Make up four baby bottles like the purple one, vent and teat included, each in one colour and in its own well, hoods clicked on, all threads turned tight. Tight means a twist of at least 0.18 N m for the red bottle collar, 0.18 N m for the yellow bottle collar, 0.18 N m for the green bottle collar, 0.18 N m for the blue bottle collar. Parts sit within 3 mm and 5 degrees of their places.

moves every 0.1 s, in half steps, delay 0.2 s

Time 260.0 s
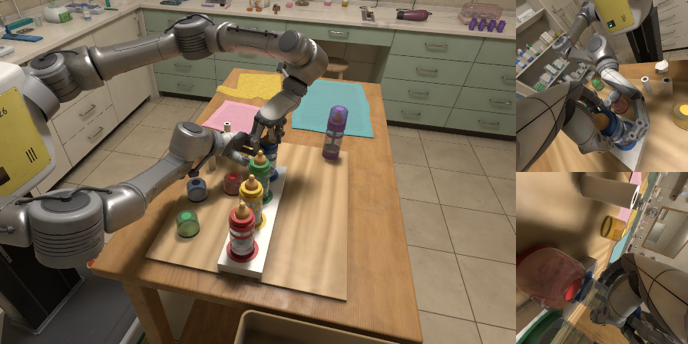C540 R508640431590539480514519597049t513516634i525581635m507580635r489576632e424601338 L510623430500600500574500567052t513484634i526416636m507416635r489454560e456572486

Rt496525495 L496498498500458500500t500501500i500498500r500501507
Rt496525495 L497498500499420498500r500501506e466486574
Rt496525495 L496496501499402498500i500501500r500501505
Rt496525495r500497500 L496496501499398498500r500501504e446466581
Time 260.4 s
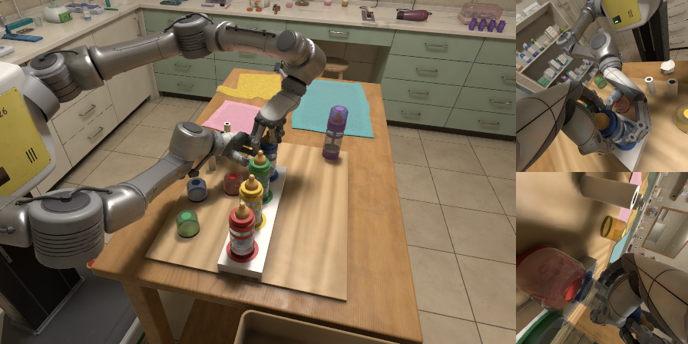C540 R508640431590539480514519597049t513516634i525581635m507580635r489576632e424601338 L510623430500600501559499581059t512487634i526412636m507413635r489455566e453570495

Rt496525495 L496496498499398498500t500499500r500501503
Rt496525495 L496496498499398498500
Rt496525495 L496496498497404497500e455458539
Rt496524495 L496496498497410497500
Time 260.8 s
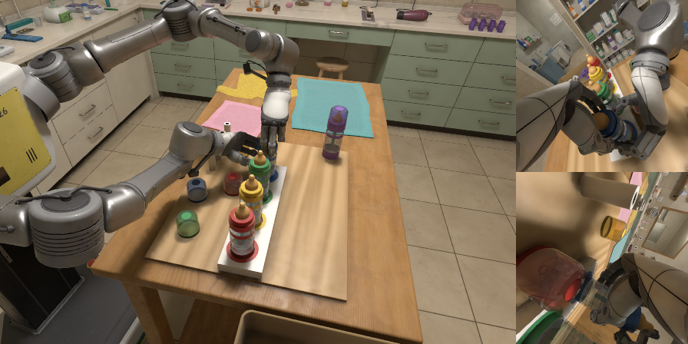C540 R508640431590539480514519597049t513516634i525581635m507580635r489577632e424601338 L510623430500600502488498599058t512486634i526412636m507412635r489456571e441562510

Rt496525495 L495496497497414497500
Rt496524495 L495498497497416497500
Rt496524495 L496498495499414498500
Rt496524495 L496498495499408498500e516492476
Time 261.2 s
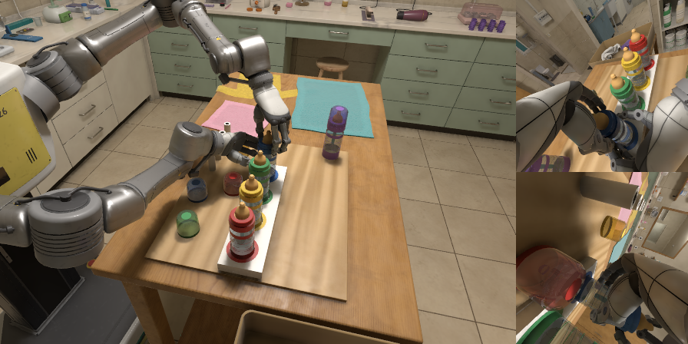C540 R508640431590539480514519597048t513516634i525581635m507580635r489577632e424601338 L510623430499600501430499571058t513486634i526412636m507412635r489457571e435556514

Rt496525495 L497498497500400497500
Rt496525495 L497496497502398499500
Rt496524495 L497496497502398499500e544484425
Rt496524495 L497496497502398499500
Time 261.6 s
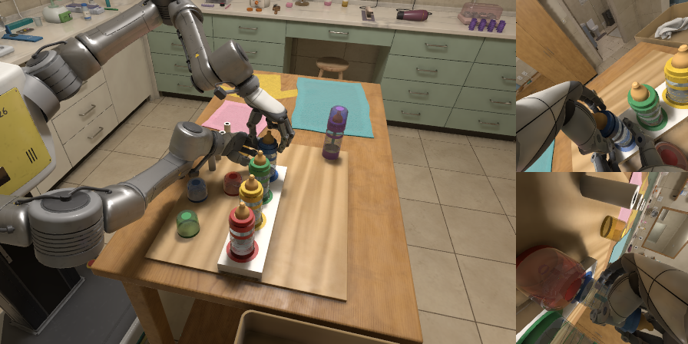C540 R508640431590539480514519597049t513516634i525581635m507580635r489577632e424601338 L510623430500600499400500509058t513486634i526412636m507412635r489457571e440554507

Rt496525495 L497496497503398500500
Rt496524496 L497496497503398500500e540480397
Rt496524496 L497496497503410500500
Rt496524495 L495496497503448500500e519490439
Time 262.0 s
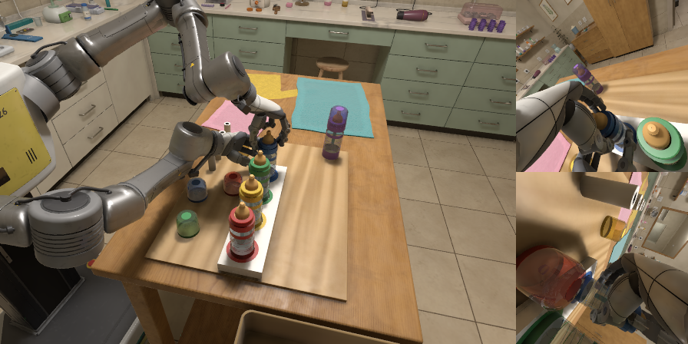C540 R508640431590539480514519597048t513516634i525581635m507580635r489577632e424601338 L510623430500600498421499439058t513486634i526412636m507412635r489457571e448550489

Rt496524495
Rt496525495 L496496501503498500500
Rt496524495
Rt497532493i498483497m500490497 Lt500498500i500502500m500503500
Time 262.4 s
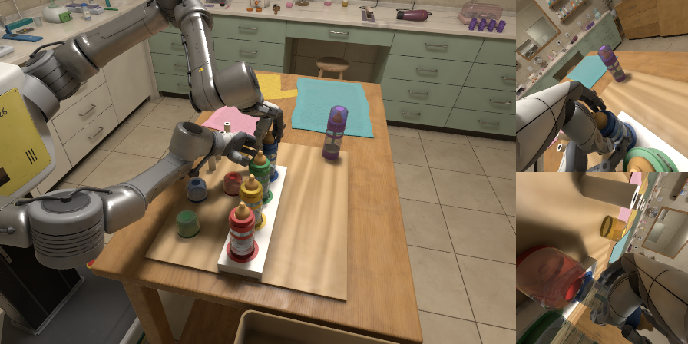C540 R508640431590539480514519597049t513516634i525581635m507580635r489577632e424601338 L510623430500600499445500417058t513486634i526412636m507412635r489457571e450548482

Rt499543487i498477494m500487496r500496499 Lt501495500i500505500m500505500
Rt500543487m500486496 L499498498500502500500m500505500
Rt500544486i498475493m500485495r500492498 Lt501495500i500505500m500505500
Rt500544486 L496498498500502500500t500501500i500506500m499500500
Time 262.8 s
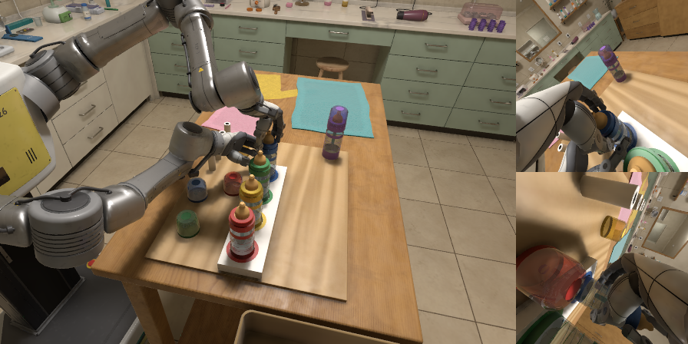C540 R508640431590539480514519597048t513517634i525581635m507580635r489577632e424601338 L510623430500600500445500417052t513483634i526415636m507415635r489457571e450549482

Rt500544486 L496498498t500498500i500502500m500502500
Rt500544486 L496498498500514500500t501481496i499509498m500509497r500500498
Rt500544486 L499498498500550500500t503465491i498516497m500517495r500500497
Rt500544486 L497498500500582500500t504457486i498521495m499521493r500500497
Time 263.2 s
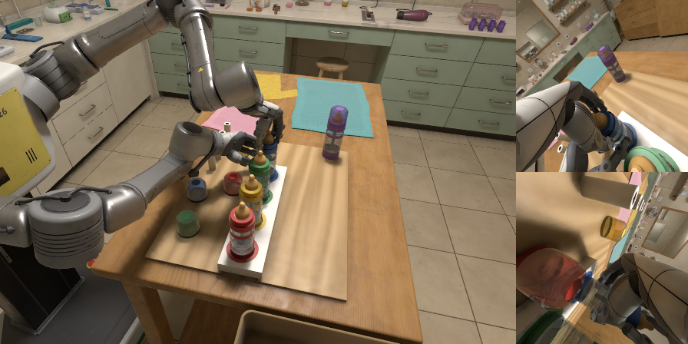C540 R508640431590539480514519597047t513517634i525581635m507580635r488576632e424602338 L510623430500600500443500418050t513483634i526418636m507416636r489457571e449549483

Rt500544486 L496498501499596498500t504459486r500500497e467514584
Rt500544486 L496498501499600498500t504458486i498522495m499523493r500500497
Rt500544486 L497498500500602500500t504458486r500500497
Rt500544486 L499498498500594500500t504458485i497523494r500500497
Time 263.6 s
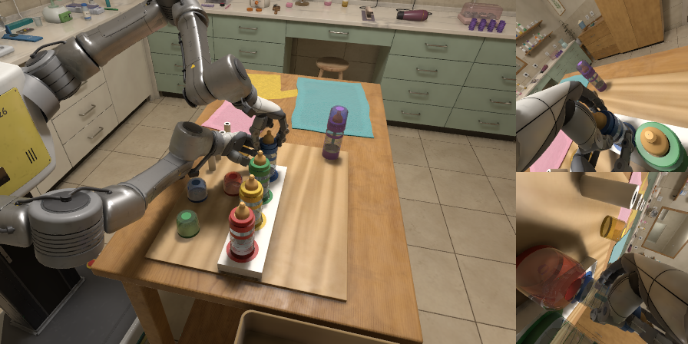C540 R508640431590539480514519597047t513517634i525581635m508580635r488576632e424601338 L510623430500600500407500464046t514480634i526419635m506417635r489456568e443551500

Rt500544486 L497498500497572500500t504457485i497522494r500499497e472512548
Rt500544486 L497498500497554500500t504457485r500499497
Rt500544486 L499498498499546498500t504457485r500499497
Rt500544486 L500498500500544500500t504457485m500522493
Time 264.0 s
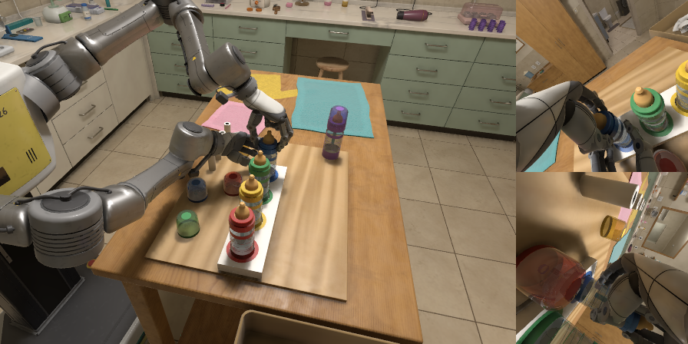C540 R508640431590539480514519597047t513517634i525581635m508580635r488576632e424601338 L510623430500600500403500523046t513481634i526420635m506418635r489456564e437554511

Rt500544486 L498498501498544501500t503461487i498519495m500519493r500499498
Rt500544486r501492498 L497498500498544501500t504457485i497521495m500521493
Rt500544486 L497498500500544500500t504457485r499498499
Rt500544486 L499498498500544500500t504456485e503496495
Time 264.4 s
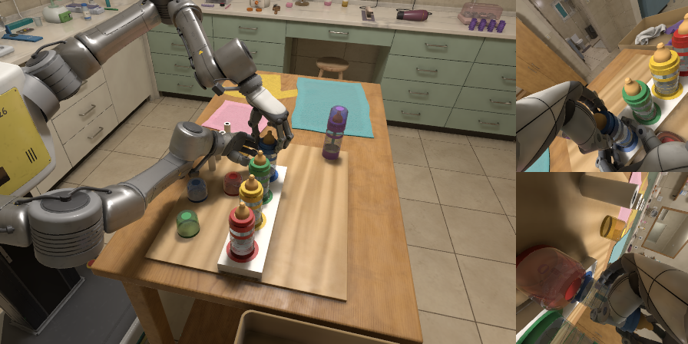C540 R508640431590539480514519597047t513517634i525581635m508580635r488576632e424601338 L510623430500600500416500554046t513481634i526420635m507418635r489455561e435555514

Rt500544486 L499498498500544500500t504457485
Rt500544486 L497498500501544502500t504457485
Rt500544486 L497498500501544502500t504457485
Rt500544486m499485496 L499498498500544500500t504457485
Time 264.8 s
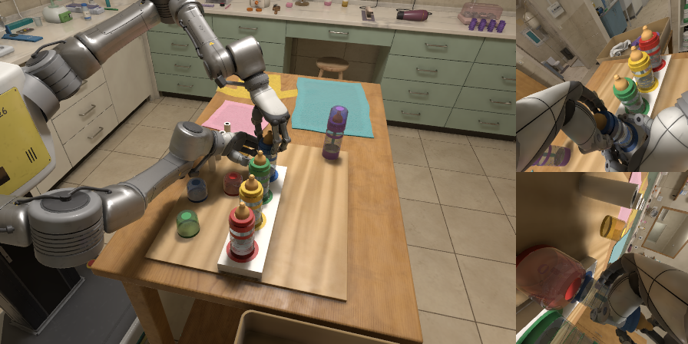C540 R508640431590539480514519597047t513517634i525581635m508580635r489576632e424601338 L510623430501600500438501578046t513481634i526420635m507418635r488453560e435555513

Rt500544486 L499498498500544500500t504457485
Rt500544486 L497498500501544502500t504457485
Rt500544486m499485495 L499498498501544502500t504457485
Rt500544486 L497498497503544500500t504457485e529516470
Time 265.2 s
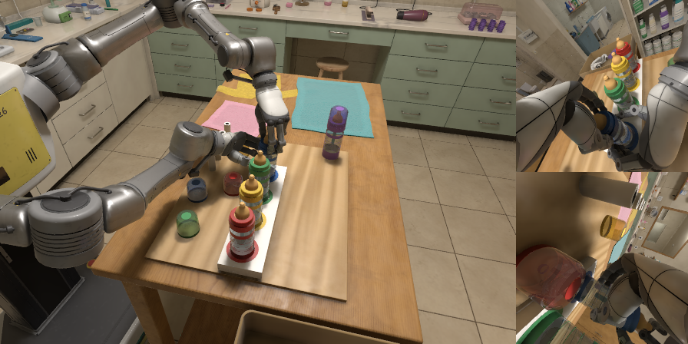C540 R508640431590539480514519597047t513517634i525581635m507580635r489576632e424601338 L510623430501600499466501594046t513481634i526420635m507418635r488453560e439559511

Rt500544486 L496498498503544500500t504457485
Rt500544486 L496498498501546502500t504457485
Rt500544486 L499498498501546502500t504457485
Rt500544486 L499498498503544500500t504457485
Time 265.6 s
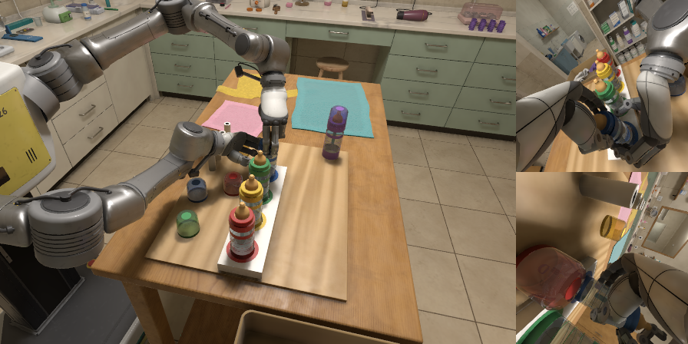C540 R508640430590539480514519597047t513517634i525581635m507579635r489576632e424602338 L510623430501600499498501600046t513481634i526420635m507418635r488453560e443563507

Rt500544486 L499498498503544500500t504457485
Rt500544486 L497498500503544500500t504457485e532514451
Rt499544486 L496498498503546500500t503457485
Rt499544486 L497498497503542500500t503457485
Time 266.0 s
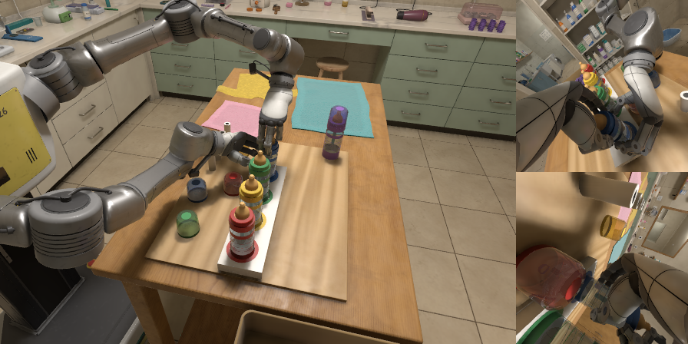C540 R508640430590539479514518597047t513517634i525581635m506579635r489576632e424602338 L510623430500600498530502595046t513481634i526420635m507418635r488453560e449566500

Rt499544486 L497498497503532500500t503457485
Rt499544486 L496498498504522499500t503457485
Rt499544486 L496498498504518499500t503457485
R497498500500500500500t499544486 L496498498500498500500t503457485
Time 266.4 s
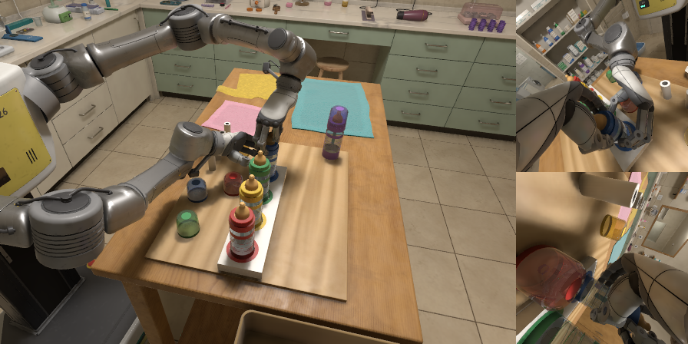C540 R508640430590539479515518597047t513517634i524581635m506579635r489576632e424602338 L510623430500600498554501584046t513481634i525420635m506418635r488453560e452568494

Rt499544486 Lt503457485
Rt499544486 Lt503457485
Rt499544486 Lt503457485
Rt499544486 Lt503457485
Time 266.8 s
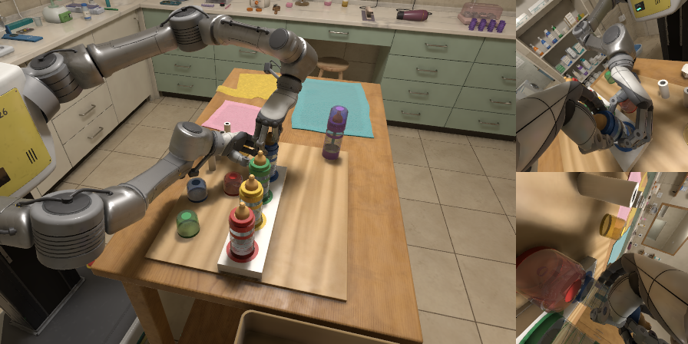C540 R508640430589539478516518597047t513517634i525581635m506579635r489576632e424602338 L510623430500600498553502585046t513481634i525420635m507418635r488453560e452569494

Rt499544486 Lt503457485
Rt499544486 L497498500502510499500t503457485
Rt499544486 L497498500502518499500t502457485
Rt499544486 L497498497500522500500t502457485
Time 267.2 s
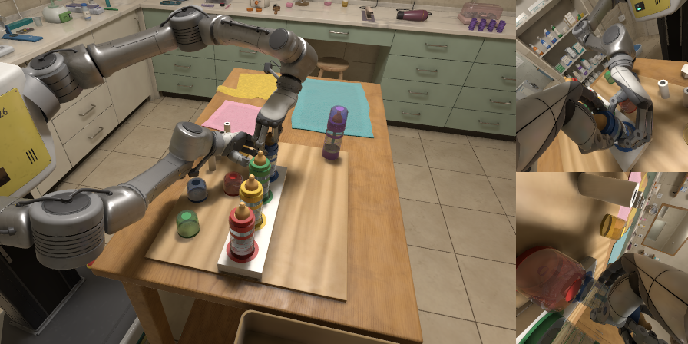C540 R508640430590539478516518597047t513517634i525581635m506579635r489576632e424602338 L510623430500600498554502584046t513481634i525420635m507418635r488453560e453569494

Rt499544486 L497498497500522500500t502457485
R496498498t499543486 L496498498502516499500t502457485
Rt498543486r500491497 Lt502457485
Rt498543486 Lt502457485
